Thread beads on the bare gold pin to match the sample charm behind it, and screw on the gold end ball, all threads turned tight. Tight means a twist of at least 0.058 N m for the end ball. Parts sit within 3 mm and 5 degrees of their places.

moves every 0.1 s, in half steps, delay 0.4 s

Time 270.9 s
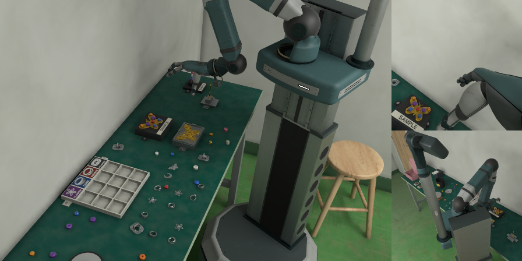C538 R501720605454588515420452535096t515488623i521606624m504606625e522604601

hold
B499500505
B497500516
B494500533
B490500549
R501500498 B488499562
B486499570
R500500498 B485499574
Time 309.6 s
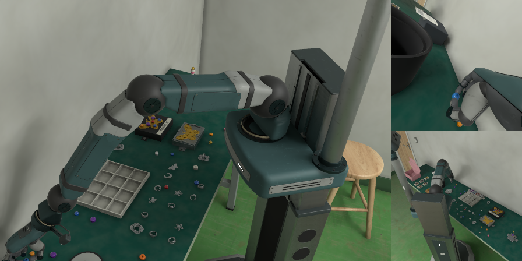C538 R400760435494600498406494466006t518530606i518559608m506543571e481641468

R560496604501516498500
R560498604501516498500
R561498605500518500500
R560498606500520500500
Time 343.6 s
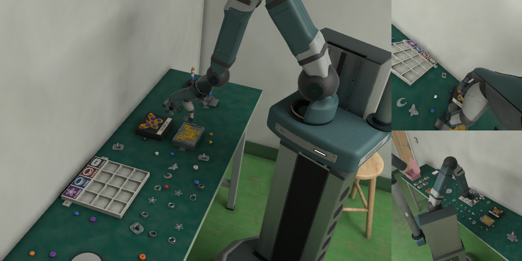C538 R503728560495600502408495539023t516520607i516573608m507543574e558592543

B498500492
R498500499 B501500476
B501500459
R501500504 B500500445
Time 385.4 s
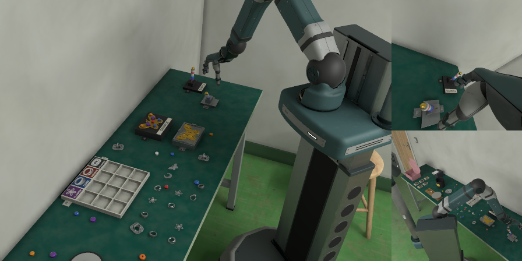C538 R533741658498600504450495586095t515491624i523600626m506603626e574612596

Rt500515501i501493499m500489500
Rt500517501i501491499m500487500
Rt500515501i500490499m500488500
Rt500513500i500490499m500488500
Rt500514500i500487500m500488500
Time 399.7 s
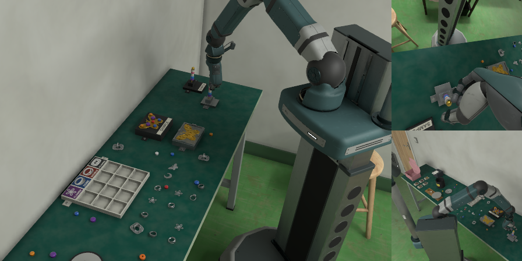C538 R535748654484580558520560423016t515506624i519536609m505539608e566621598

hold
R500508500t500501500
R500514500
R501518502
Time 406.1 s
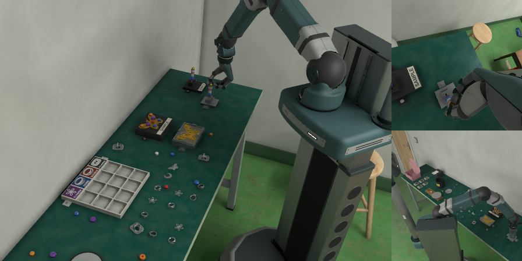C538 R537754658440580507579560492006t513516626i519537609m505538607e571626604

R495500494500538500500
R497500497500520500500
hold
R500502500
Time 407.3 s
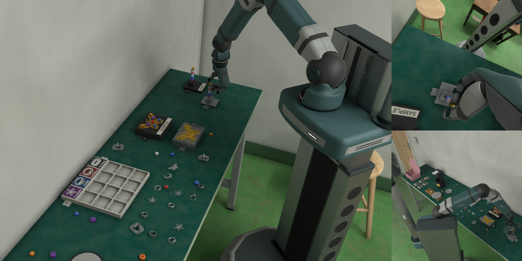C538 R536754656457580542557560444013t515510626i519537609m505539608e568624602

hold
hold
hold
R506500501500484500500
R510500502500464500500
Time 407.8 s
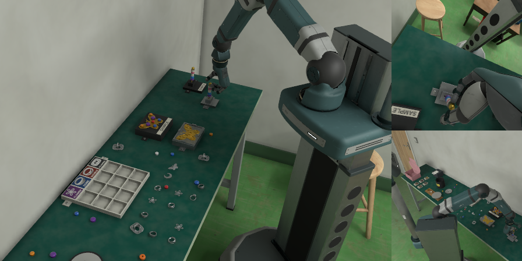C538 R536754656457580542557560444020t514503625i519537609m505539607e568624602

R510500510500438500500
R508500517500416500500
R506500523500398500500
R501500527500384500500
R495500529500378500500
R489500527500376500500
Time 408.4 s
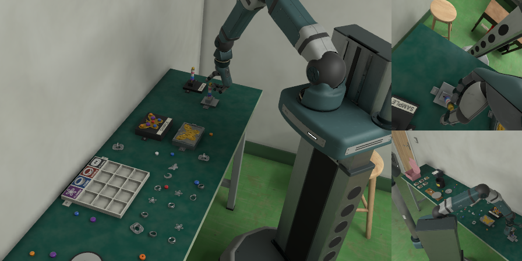C538 R537754657446580527572560465020t514503625i519537609m505539607e571625603

R483500524500376500500
R479500519500376500500
R476500514501376502500
R471500508501376502500
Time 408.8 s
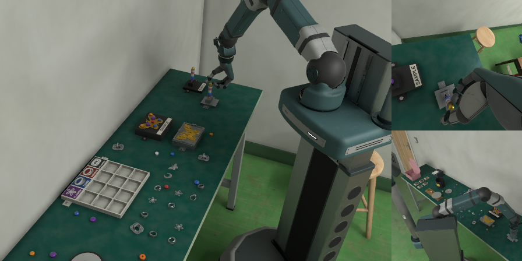C538 R537754661444580479575560528020t514503625i519537609m505539607e573630607

R470500501501376502500
R471500495500376500500
R473500489500376500500
R476498483500376500500
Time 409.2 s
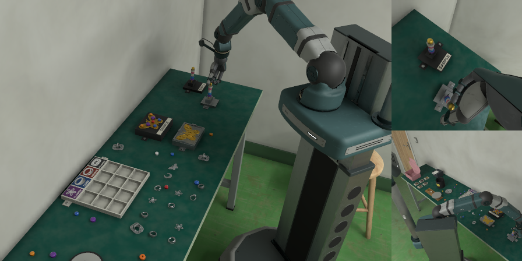C538 R534754663480580443526560575020t514503625i519537609m505539607e571639609

R480498478500376500500
R486500476500376500500
R491500473500376500500
R497500471500376500500
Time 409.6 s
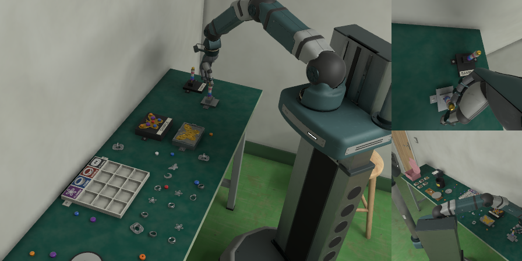C538 R530754662531580448459560568020t514503625i519537609m505539607e565645608

R503500469500376500500
R509500470500376500500
R516498475500376500500
R521498481500376500500
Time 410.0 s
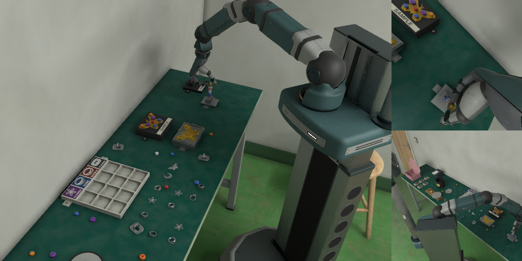C538 R528754658560580491421560512020t514503625i519537609m505539607e561641604

R524500486499376498500
R527500489499378498500
R526500497500388500500
R522500502500404500500
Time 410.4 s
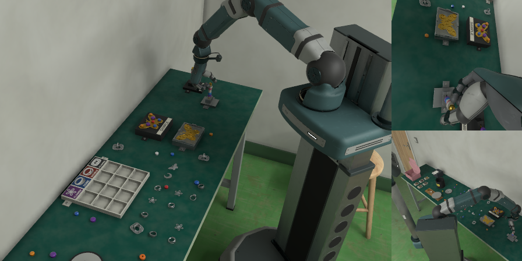C538 R530754655544580541441560447020t514503625i519537609m505539607e560632600

R518500506499426498500
R511500507500448500500
R504500505500472500500
R501500502
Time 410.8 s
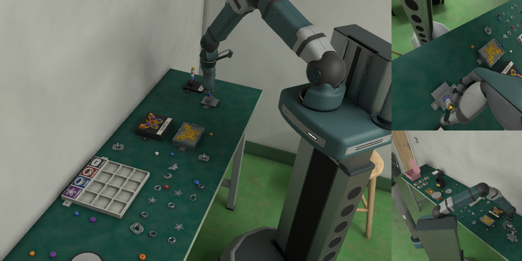C538 R533754654501580561499561420020t514503625i519537609m505539607e563626599

hold
R500500500500500500500
hold
Rt500509500
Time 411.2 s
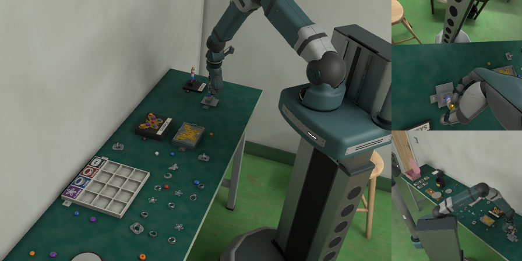C538 R535754655482580558524560424020t514503625i519537609m505539607e565626600

Rt498510500
Rt498510500
Rt499507500
Rt500506500
Rt501506500
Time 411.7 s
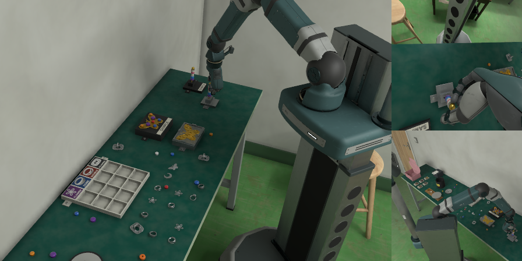C538 R535754655482580557524560424014t514509625i519537609m505539607e565626600

Rt500505500
hold
Ri500499500
hold
Ri500498499
Rt499504500
hold
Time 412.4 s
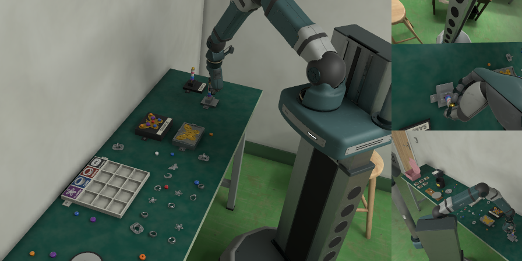C538 R535754655482580558524560424008t513515625i520537610m505539607e565625600

hold
R497500500500510500500
R496500498500524500500
R490500498500542500500
R487500497500556500500
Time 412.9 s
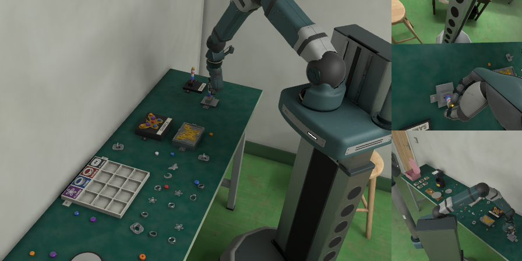C538 R535754655482580557524560424008t512514625i520537610m505539607e565625600

R484500500500570500500
R483500501500582500500
R483500504500588500500
R482500507500590500500t502504500i500501500m500499501
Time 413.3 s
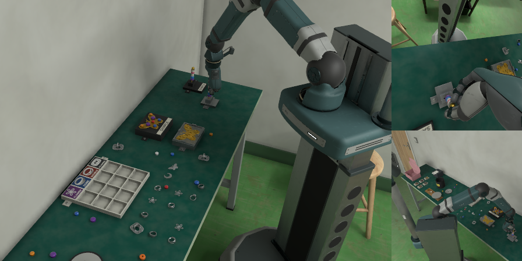C538 R534754655494580560508560421008t511515625i520536610m505539607e563627600

R485500510500590500500t503504500
R486500511500590500500t504504500m500498500
R487502513500590500500t504505500m500499500
R490500516500590500500t502505500
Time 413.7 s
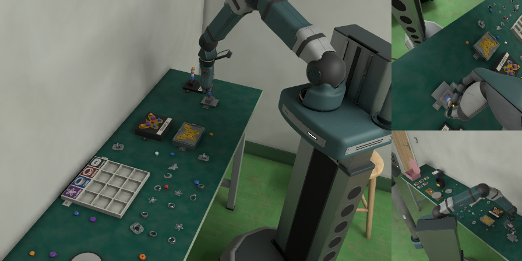C538 R532754655528580553463560429006t511516625i520536609m505539607e561631600

R493500516500590500500i500499500
R497502518500590500500
R499502518501590502500
R502502519501588502500t498505499m500502500
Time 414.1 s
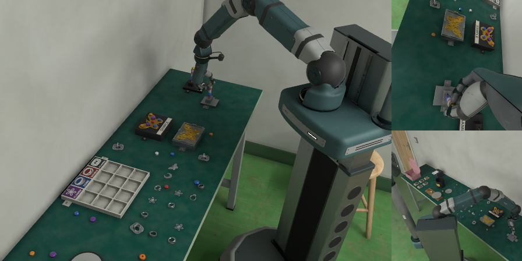C538 R530754656554580526428560465006t515516625i520537609m505538607e560637602

R504500517500588500500t497505499
R507500518500590500500
R510502515500590500500t500505500m500502501
R511502514500590500500t502505500m500501502
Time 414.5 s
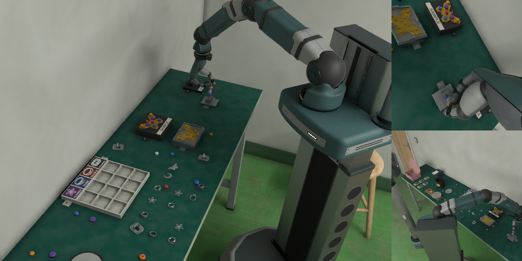C538 R529754658559580489422560515006t515516626i520537610m505537607e562642605

R514500512500590500500t501504500m500500501
R516500510501588502500
R518502506501588502500
R518502503500590500500
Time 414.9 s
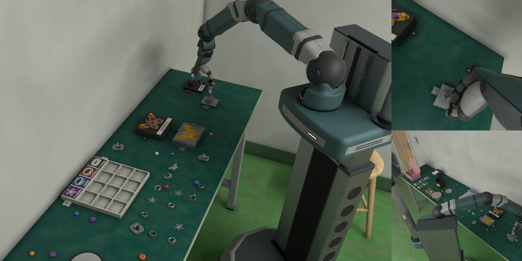C538 R530754660541580455446561558005t512518625i520536610m505539606e565644608

R518500501500590500500
R520500499500590500500
R519500495500590500500
R517502492500590500500
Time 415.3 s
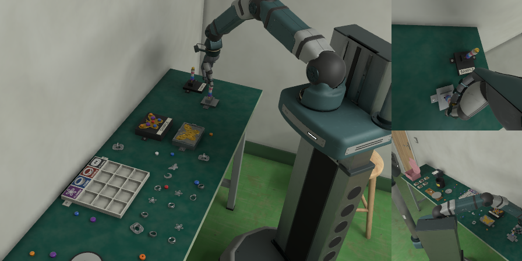C538 R532754662507580440491560579005t512518625i520536610m505539606e569640609

R514502489500588500500
R514502486500588500500
R512500486500590500500
R510500484500590500500
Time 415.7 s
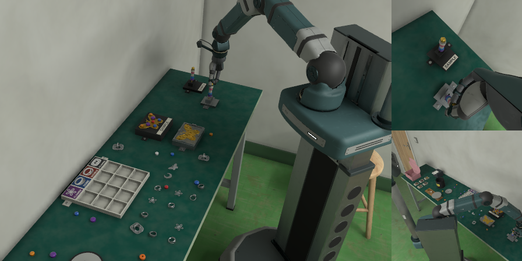C538 R534754662470580448541560569005t512518625i520536610m505539607e572634608

R506500482500590500500
R503502482500590500500
R501502482500590500500
R498502481500588500500
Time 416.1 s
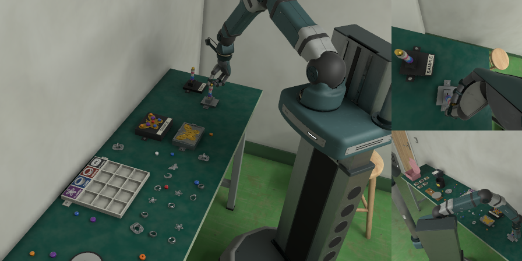C538 R536754660445580476573560532005t512518625i520536610m505539607e573629606

R495500484500582500500
R493500485500572500500
R494502489499558498500
R495502494499542498500
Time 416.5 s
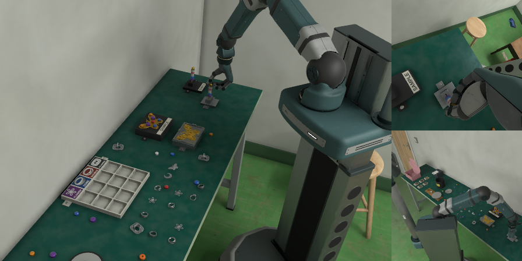C538 R537754658441580514578560482005t512518625i520536610m505539606e571625604

R497502497500524500500
hold
hold
hold
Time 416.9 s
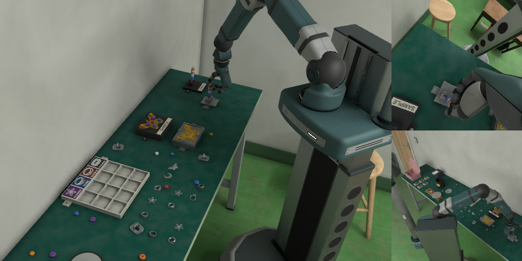C538 R536754656454580539561560448005t512518625i520536610m505539606e568625602

Rt503492500m500499500
Rm500499500
Rt503492500m500501500
Rt501492500m500501500
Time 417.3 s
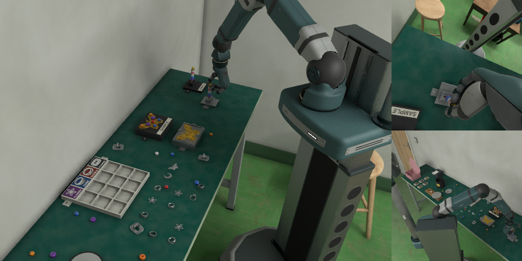C538 R536754656457580543557561444005t512518625i520536610m505539606e568624602

Rt500493499
hold
Rt499496500
Rt500499500
hold
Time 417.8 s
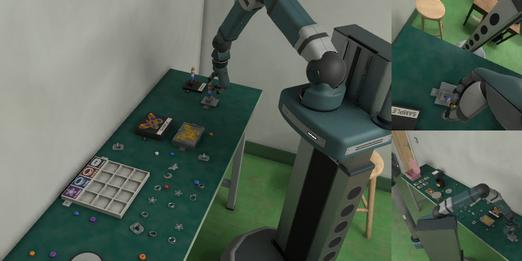C538 R536754656457580542557560444015t515507625i520536610m505539606e568625602

Rt500499500
Rt500499500
hold
R500500500500498500500
R506500501500482500500
R510500502500464500500
R510498510500440500500
R508498517500418500500
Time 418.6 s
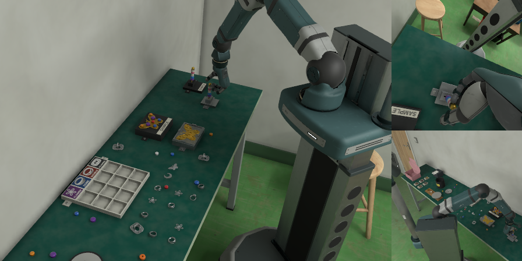C538 R536754656457580542557560445020t515502625i520536610m505539606e568625602

R504500525500396500500
R501502527500384500500
R495500529500378500500
R489498527500376500500
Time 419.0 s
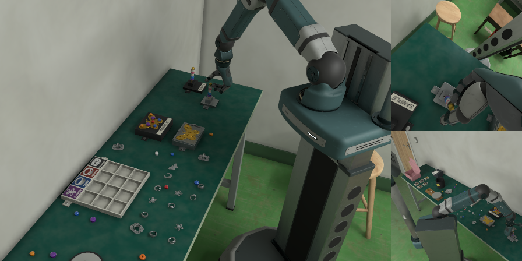C538 R537754657444580522574560471020t515502625i520536610m505539606e571625603

R483500524500376500500
R479500519500376500500
R476500514501376502500
R472500507501376502500
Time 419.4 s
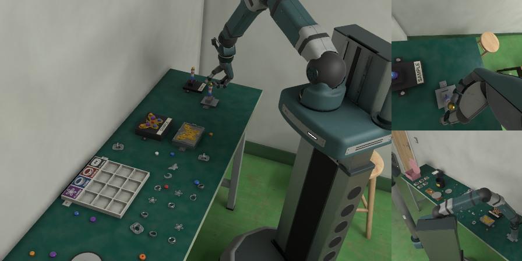C538 R537754661446580473571560536020t515502625i520536610m505539606e573630607

R470500501500376500500
R471500495500376500500
R473500489500376500500
R476500483501376502500
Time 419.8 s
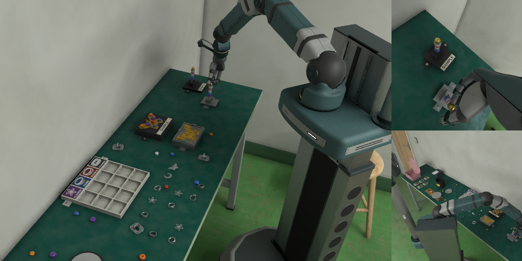C538 R533754663487580441518560578020t515502625i520536610m505539606e571639609

R480498478501376502500
R486500476500376500500
R490500472500376500500
R496500470500376500500
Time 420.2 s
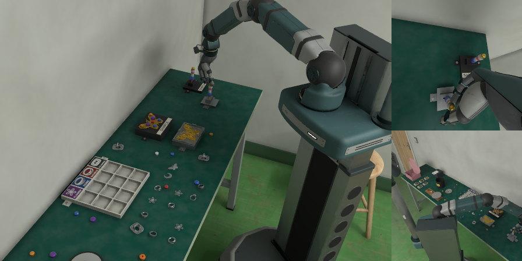C538 R530754661537580452451560563020t515502625i520536610m505539606e565645608

R503498472500376500500
R510498471499376498500
R517500476499376498500
R521500478500376500500
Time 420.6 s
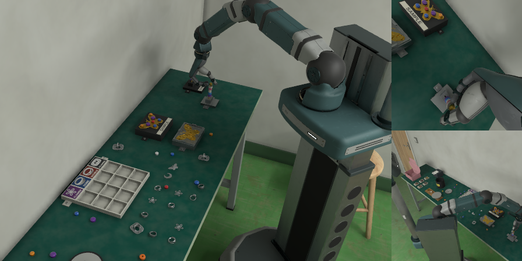C538 R528754658560580498420560503020t515502625i520536610m505539606e561641604

R525500483500376500500
R527498489500378500500
R526500497499388498500
R522500505499402498500
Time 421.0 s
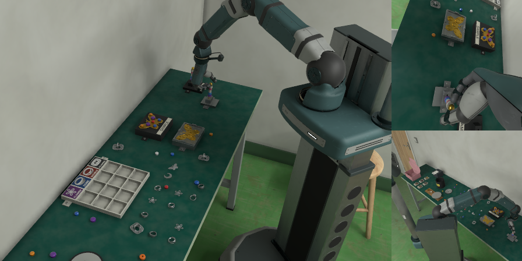C538 R530754655540580545447560441020t515502625i520536610m505539606e560633600

R516500507500426500500
R511500507500448500500
R504500505500472500500
R501500502
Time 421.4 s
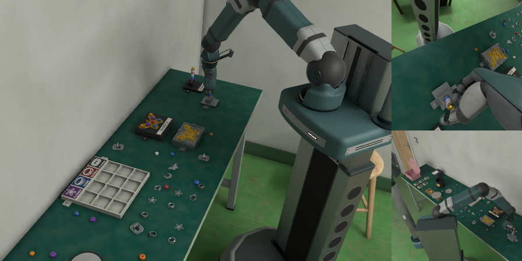C538 R534754654496580560505560420020t515502625i520536610m505539606e563627600

hold
hold
Rt498510500
hold
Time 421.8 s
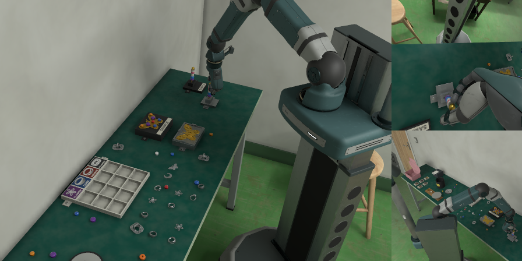C538 R535754655482580557524560424020t515502625i520536610m505539606e565626600

Rt498510500
Rt500508500
Rt501507500
Rt501506500
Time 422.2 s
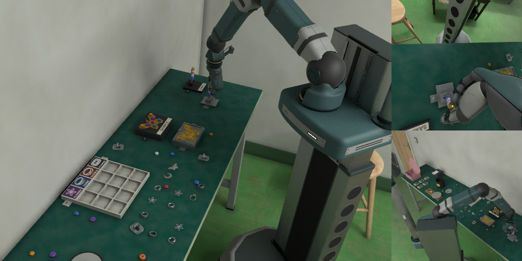C538 R535754655482580557524560424013t513509625i520536610m505539606e565626600

Rt501506500
hold
hold
R497502500500512500500
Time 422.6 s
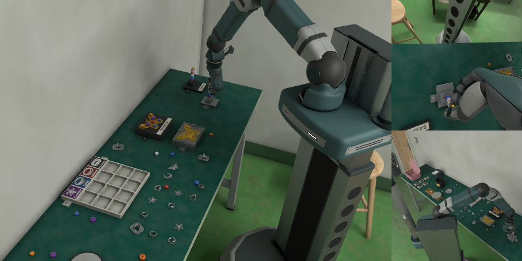C538 R535754655482580558524560424008t513515625i520536610m505539606e565626600

R494502499500526500500
R490502498500544500500
R487500497500560500500
R483500498500576500500
R483500501500584500500t501505500
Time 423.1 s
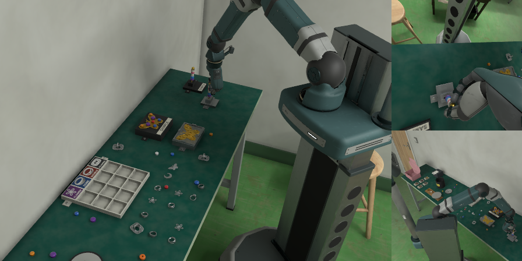C538 R534754655485580559520560423007t513516625i520537610m505539606e564626600

R481500505500588500500
R481500508500590500500
R485502510500590500500t500504500
R486502511500590500500
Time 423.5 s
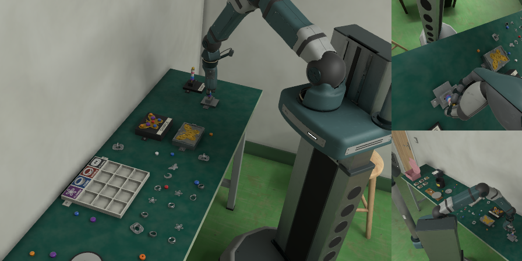C538 R533754654512580559484560422005t513518625i520536610m505539606e562629600

R488502514500590500500t500505500
R490500516500590500500t501507499
R494500518500590500500t500507499
R497502518500588500500
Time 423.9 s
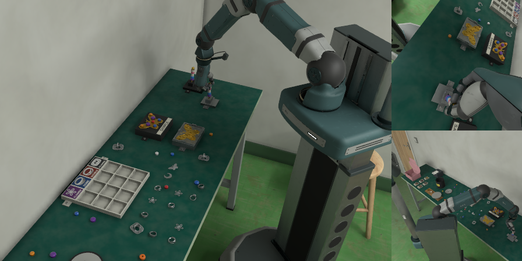C538 R531754655545580540441560446004t514519626i520536610m505539606e560635601

R499502518500588500500t499506499
R502502519500590500500t498506499
R505500519501590502500
R508502517501590502500
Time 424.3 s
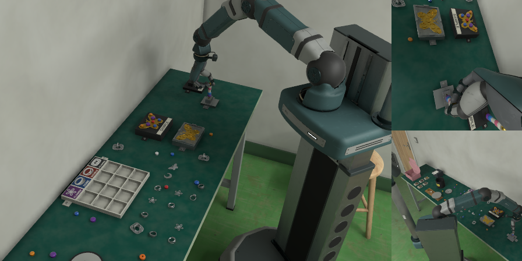C538 R529754657560580506421560492003t514520625i520536610m505540606e561641604

R510502515500590500500
R513502513500590500500
R516500513500590500500
R518500509500590500500
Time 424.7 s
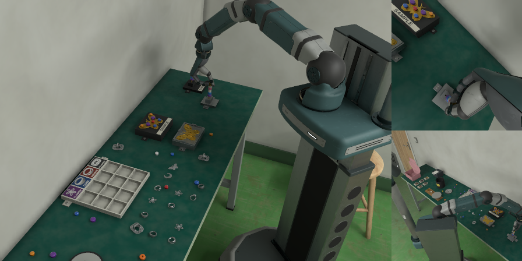C538 R530754660552580469431560541003t513520625i520536610m505540606e564644607

R518502506500590500500
R518502503501588502500
R518500501501588502500
R519500498500590500500
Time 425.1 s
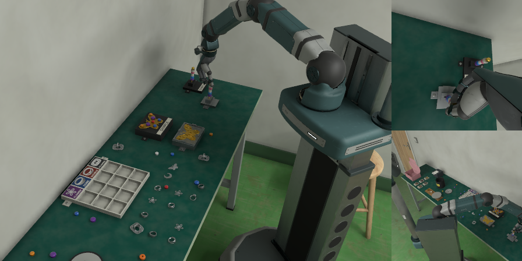C538 R531754661523580444469561574003t512520625i520536610m505540606e568643609

R518500493500590500500
R518502491500590500500
R516502487500590500500
R514502486500590500500
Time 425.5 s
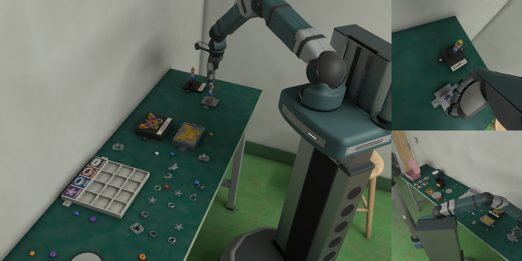C538 R533754662486580442519560578003t512520625i520536610m505540606e571637609

R512500483500588500500
R509500482500588500500
R506502482500590500500
R503502482500590500500
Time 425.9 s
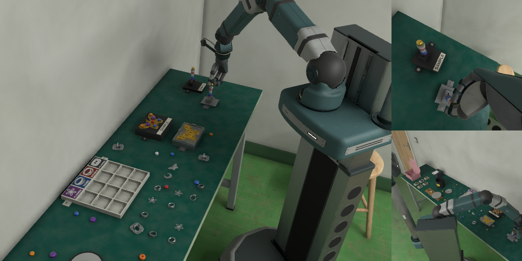C538 R535754661454580462562560551003t512520625i520536610m505540606e573631607

R501500482500590500500
R498500481500588500500
R495500484500580500500
R493502485500570500500
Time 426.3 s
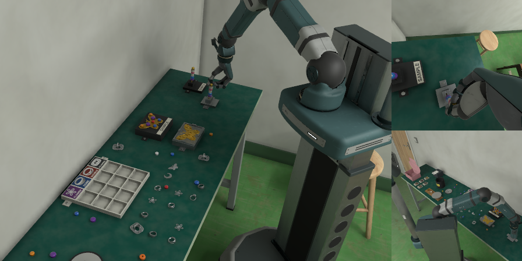C538 R537754659440580497580560505003t512520625i520536610m505539605e572627605

R494502489499554498500
R495502494499538498500
R496502498500520500500
hold
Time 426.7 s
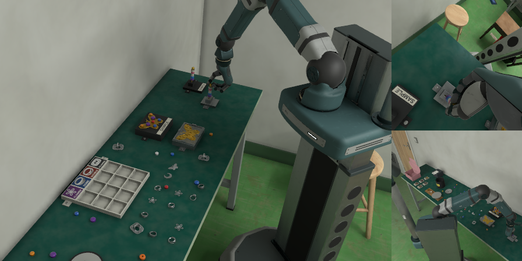C538 R536754657448580531568561459003t512520625i520536610m505540606e569625602

hold
Rt502493500m500499500
Rt503492500m500499500
Rt503492500m500501500
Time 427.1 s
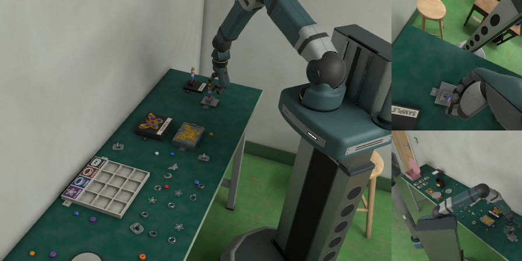C538 R536754656457580542557561444003t512520625i520536610m505539605e568625602

Rt502492500m500501500
Rt500493500
Rt500494500
Rt500496500
